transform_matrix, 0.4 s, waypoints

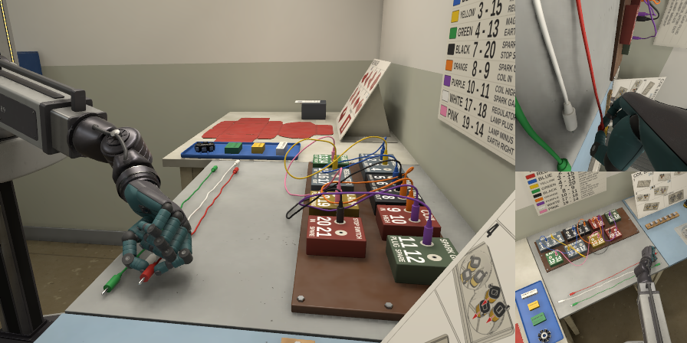R 622 -350 30, -4 -84 -54, 100 -4 -1, 0, tips 18 37 103, 19 60 104, 7 33 75, -8 29 68, -17 31 60. Base. Camera 861 -760 314, -19 93 -30, 98 20 -2
matrix: 0.010 0.999 -0.037 0.622 0.538 -0.037 -0.842 -0.350 -0.843 -0.011 -0.538 0.030; gripper: 0.000; thumb: 0.018 0.037 0.103; index: 0.019 0.060 0.104; middle: 0.007 0.033 0.075; ring: -0.008 0.029 0.068; little: -0.017 0.031 0.060
base: 0.000 0.000 0.000

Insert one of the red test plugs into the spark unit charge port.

matrix: 0.011 0.999 -0.036 0.622 0.539 -0.037 -0.842 -0.352 -0.842 -0.010 -0.539 0.030; thumb: 0.018 0.039 0.102; index: 0.019 0.057 0.103; little: -0.016 0.031 0.061
base: 0.005 0.010 0.000
